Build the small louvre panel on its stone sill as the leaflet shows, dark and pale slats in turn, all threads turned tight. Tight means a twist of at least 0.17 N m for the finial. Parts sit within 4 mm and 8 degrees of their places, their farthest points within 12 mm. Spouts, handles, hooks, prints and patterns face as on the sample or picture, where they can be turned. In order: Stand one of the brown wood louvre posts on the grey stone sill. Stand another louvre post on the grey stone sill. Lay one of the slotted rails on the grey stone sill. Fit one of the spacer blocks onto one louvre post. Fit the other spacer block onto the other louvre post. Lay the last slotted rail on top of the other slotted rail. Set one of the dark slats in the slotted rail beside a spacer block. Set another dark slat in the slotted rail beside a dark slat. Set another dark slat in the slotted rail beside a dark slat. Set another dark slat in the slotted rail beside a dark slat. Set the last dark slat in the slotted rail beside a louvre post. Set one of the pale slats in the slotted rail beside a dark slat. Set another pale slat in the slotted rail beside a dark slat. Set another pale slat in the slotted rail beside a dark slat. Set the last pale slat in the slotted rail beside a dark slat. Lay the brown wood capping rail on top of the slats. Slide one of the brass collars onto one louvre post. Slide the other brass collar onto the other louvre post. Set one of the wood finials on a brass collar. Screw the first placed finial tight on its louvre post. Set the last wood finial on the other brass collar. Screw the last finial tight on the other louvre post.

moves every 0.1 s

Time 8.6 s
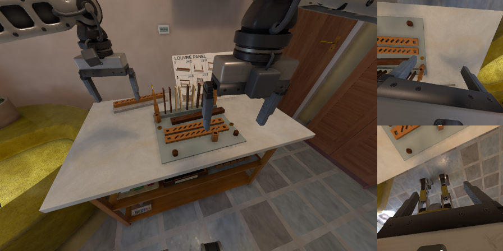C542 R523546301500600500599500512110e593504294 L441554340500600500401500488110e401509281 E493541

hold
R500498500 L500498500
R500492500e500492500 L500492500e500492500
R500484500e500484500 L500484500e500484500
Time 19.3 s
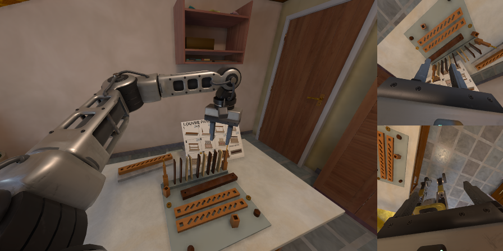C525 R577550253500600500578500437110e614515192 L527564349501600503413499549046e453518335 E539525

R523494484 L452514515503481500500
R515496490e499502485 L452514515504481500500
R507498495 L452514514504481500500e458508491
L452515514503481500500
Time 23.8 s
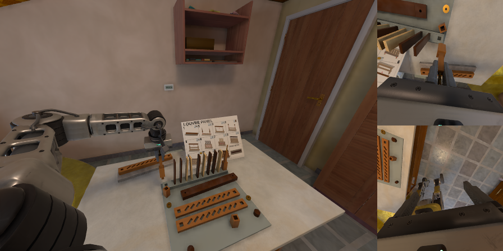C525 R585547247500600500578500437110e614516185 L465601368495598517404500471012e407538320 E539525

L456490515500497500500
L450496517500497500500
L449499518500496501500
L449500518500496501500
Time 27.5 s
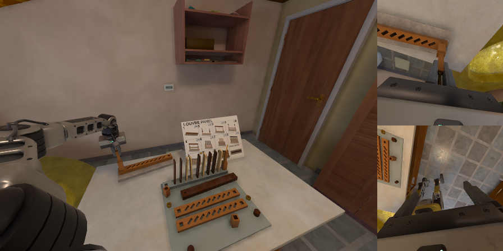C525 R585547247500600500578500437110e614516185 L401611390491598516411500455012e399542311 E539525

L500510500
L500510500
L500512500
L499514500
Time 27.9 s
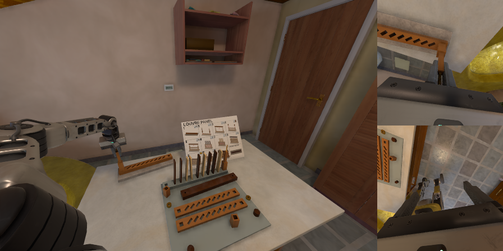C525 R585547247500600500578500437110e613517186 L400612391492598516411500455012e399542312 E539525

L499517500
L499519500
L499503502
L499503501
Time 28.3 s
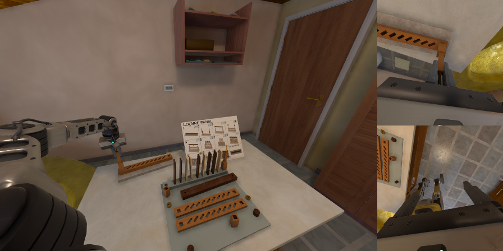C525 R585548247500600500578500437110e614517186 L400612390492598516411500455012e399542312 E539525

hold
hold
hold
hold
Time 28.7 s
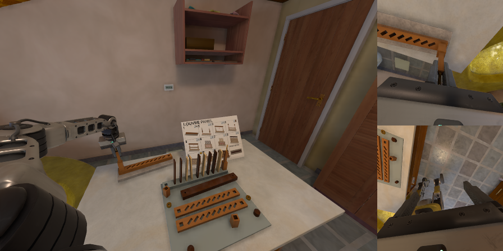C525 R585547247500600500578500437110e614516185 L401612390492598516411500455012e400542312 E539525

L500505499
L500507499
L500508499
L500510500
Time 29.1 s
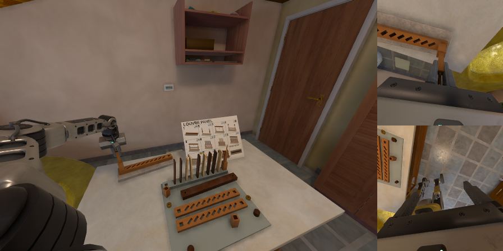C525 R585547247500600500578500437110e614516186 L400612390492598516411500455012e399542312 E539525

L500512500
L500514500
L500516500
L499517500
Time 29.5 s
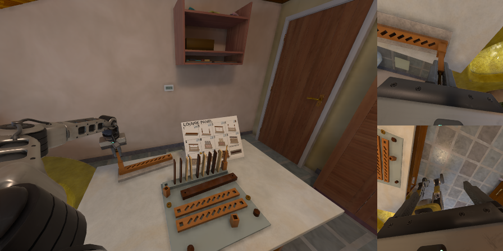C525 R585548247500600500578500437110e613517186 L400612391491598517411500455012e399542313 E539525

L499519500
hold
L499520500
L499519500
L499515500
L499512500
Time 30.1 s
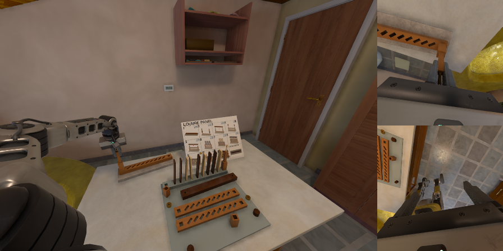C525 R585548247500600500578500437110e613517186 L400612391492598516411500455012e399542313 E539525

L499511500
hold
hold
L500507500
L500504500500500500515
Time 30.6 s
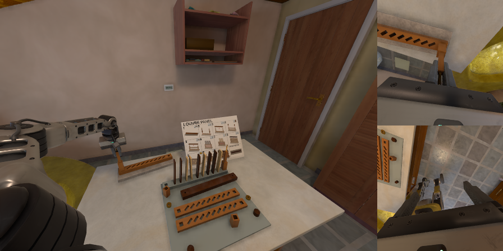C525 R585547247500600500578500437110e613516186 L400612390492598516411500455012e399542312 E539525

L500503500
hold
hold
L500499500
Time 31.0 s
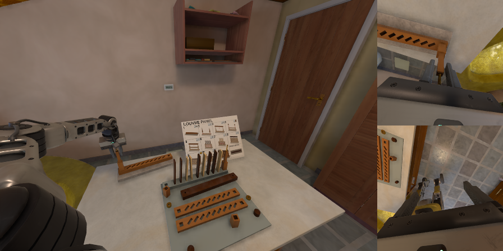C525 R585547247500600500578500437110e614516185 L401613390492598516411500455027e399542311 E539525

L500495500
L500488500
L500475500
L500465500
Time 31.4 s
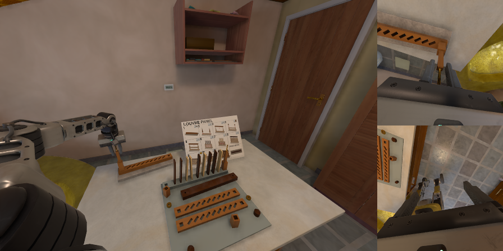C525 R585547247500600500578500437110e614516185 L401609390492598516411500455027e398542310 E539525

L500457500
L502455500
L511465500499498498500
L523477500498494496500
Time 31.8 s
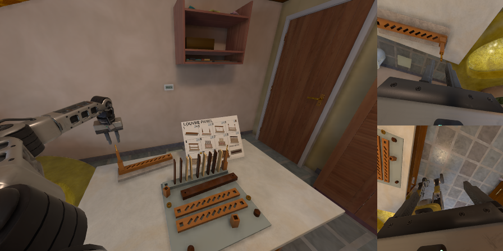C525 R585547247500600500578500437110e614516185 L401591390492598516411501455027e398541310 E539525

L538487500497490495500
L551494500496488493500
L557498500496486492500
L558500500496486491500
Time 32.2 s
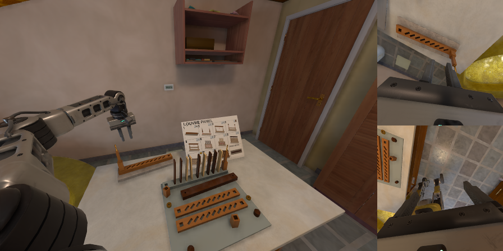C525 R585547247500600500578500437110e614516185 L422586390500599511421506439027e403539315 E539525

L558500501497486491500
L558500501497485491500e518492515
L558500501496485491500e519490515
L558500501496486491500
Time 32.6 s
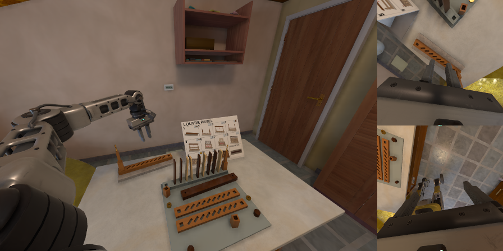C525 R585547247500600500578500437110e614516185 L444586390509599507435512425027e410536322 E539525

L558500501497486491500
L558500501497485491500
L557500501496485491500
L557499501496486491500
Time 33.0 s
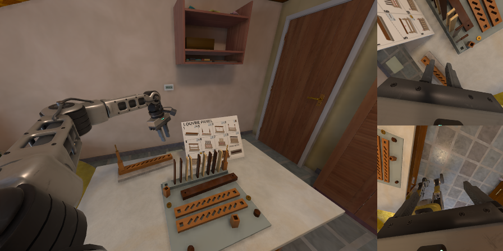C525 R585547247500600500578500437110e614516185 L472586391522597505457514411027e420534328 E539525

L558499501497486491500
L558499501497486491500e526494511
L557499502496486491500e529495511
L557499502497485491500
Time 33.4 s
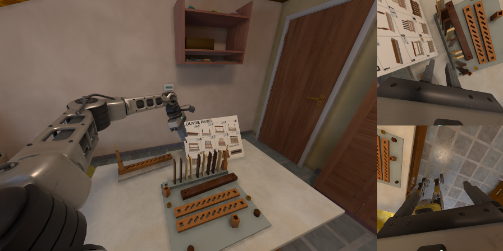C525 R585547247500600500578500437110e614516185 L494586391532595505475514404027e432532333 E539525

L558500502497486491500
L557499502497486491500
L557499502496486491500
L557499502496486491500
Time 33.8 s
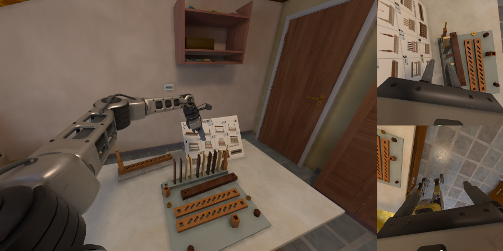C525 R585547247500600500578500437110e614516185 L518585392543590509498510401027e446533337 E539525

L557501502497485491500
L556503502497486491500
L551508502497487492500
L543513502498489493500
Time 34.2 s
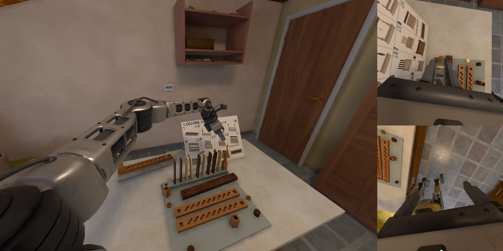C525 R585547247500600500578500437110e614516185 L543586393552585513519504402027e462535338 E539525

L527516502499493495500
L512514502
L503508501500499499500
hold
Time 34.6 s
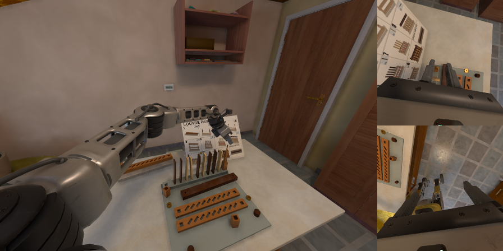C525 R585547247500600500578500437110e614516185 L553592394555582517528500404027e469539337 E539525

hold
hold
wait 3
L499506500
L499512501
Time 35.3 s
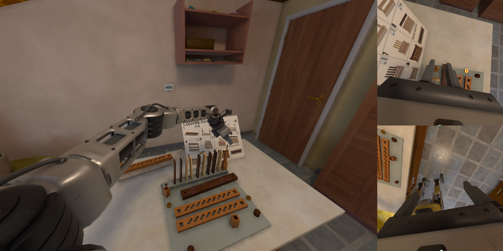C525 R585547247500600500578500437110e614516185 L553593394555582517528500404027e468539337 E539525

L498521501
L499528501500499500500
L499532501
L500531500
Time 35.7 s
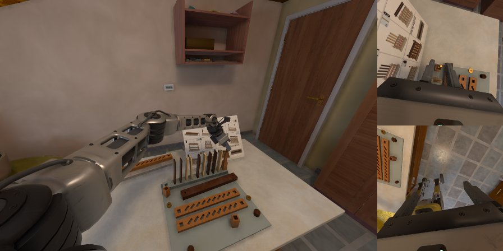C525 R585547247500600500578500437110e614516185 L552604394555582517529500404027e469545337 E539525

L500526500
L500520500
L500514500
L500509500
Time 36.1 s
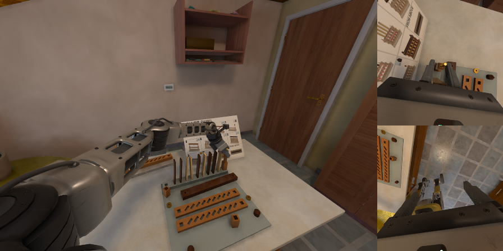C525 R585547247500600500578500437110e614516185 L552613394555582517529500404027e471550336 E539525

L500505500
hold
L500500500
L500499500500500501473
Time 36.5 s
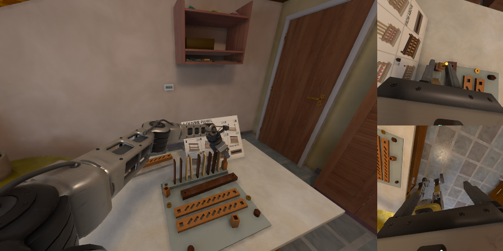C525 R585547247500600500578500437110e614516185 L552614394555582517529500404027e472551336 E539525

hold
L500500500
hold
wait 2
L500494500
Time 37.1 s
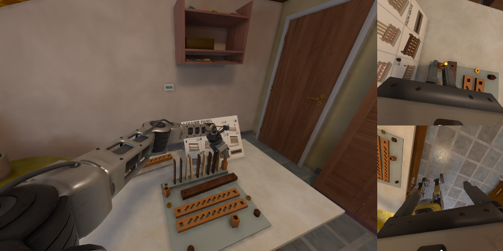C525 R585547247500600500578500437110e614516185 L552614394554582517529501404012e472551336 E539525

L500487500
L500476500
L501467500e493479502
L504458501e500474502
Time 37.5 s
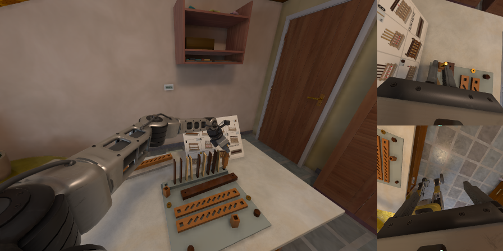C525 R585547247500600500578500437110e614516185 L552607394554582517529501404012e470545337 E539525

L508452503500499500500
L508449504500497500500
L504448505500495500500
L495450505500491500500
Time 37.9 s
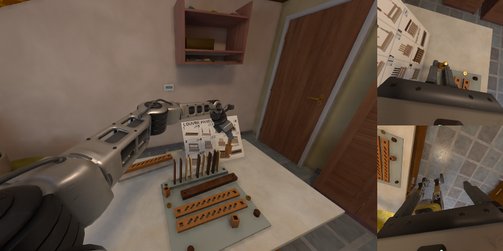C525 R585548247500600500578500437110e614517185 L555584396554582520533501406012e472534337 E539525

L486454504500487500500
L476466502500483500500
L469478501500482499500
L465490500499482499500
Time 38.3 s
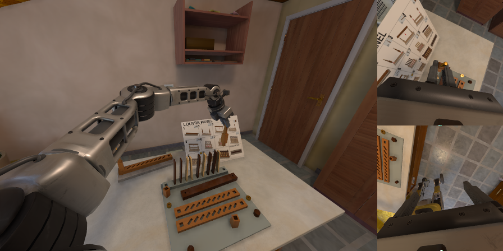C525 R585548247500600500578500437110e614517185 L546569397548582532554501416012e461523336 E539525

L463498499499481500500
L462504499500481500500
L461506499500481500500
L460508501499481500500
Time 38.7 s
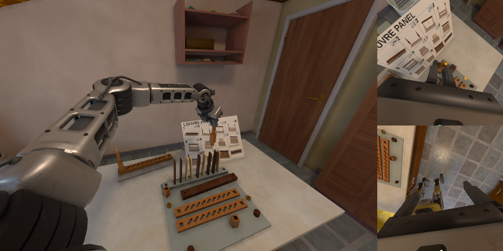C525 R585548247500600500578500437110e614517185 L529569396538582544575501434012e447520335 E539525

L461508503499481500500
L462509505499482500500
L462508507500482500500
L462508509500481500500
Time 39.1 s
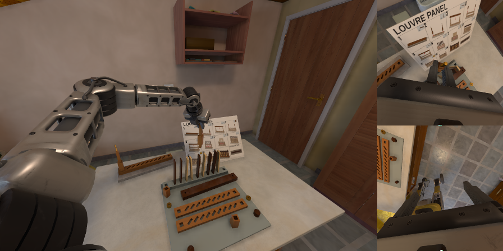C525 R585548247500600500578500437110e614517185 L513573398525582552590500456012e437520333 E539525

L463508511500481500500
L465508513500481500500e490509499
L465508514500482501500e490512499
L465508516500482501500
